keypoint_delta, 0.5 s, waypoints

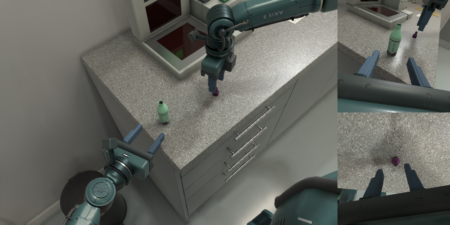R 81 566 494, 0 100 0, 52 0 85, 44. L -116 572 334, 43 27 86, 89 0 -45, 59. Camera 628, -9 82 57, 99 11 0

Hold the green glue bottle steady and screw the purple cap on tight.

R500509504499501500501501499 L508502518501500499501500499
